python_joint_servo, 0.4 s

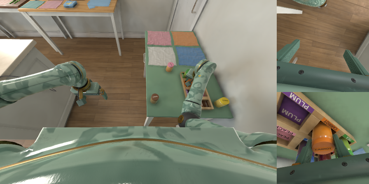R joints 24 -5 24 92 128 108 157, 489 -384 879, 27 -21 -94, 61 79 0, 48. L joints 53 60 -71 131 100 -110 103, 321 242 964, 0 0 -100, -1 100 0, 110. Torso joints 416. Base. Head 0 62. Camera 106 0 1434, 47 0 -88, 0 -100 0
right.servo_j([0.414, -0.093, 0.420, 1.610, 2.236, 1.877, 2.742])
right.gripper.move(0.048)
left.servo_j([0.922, 1.042, -1.233, 2.281, 1.739, -1.917, 1.804])
left.gripper.move(0.110)
torso.move(0.416)
base.move(0.000, 0.000, 0.000)
head.move(-0.001, 1.081)

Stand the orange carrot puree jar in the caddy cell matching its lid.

right.servo_j([0.415, -0.093, 0.419, 1.606, 2.234, 1.876, 2.744])
right.gripper.move(0.068)
